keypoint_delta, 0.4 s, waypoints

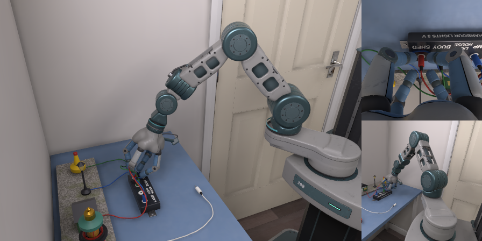R -145 636 798, -40 90 -18, -32 -32 -89, 33, tips 0 -26 157, 26 0 157, 0 26 157, -27 0 157. Camera 699, 1 48 87, 100 -1 0

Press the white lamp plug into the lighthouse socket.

R515479501500501507499499498t500500500i501500500m500500500r499500500
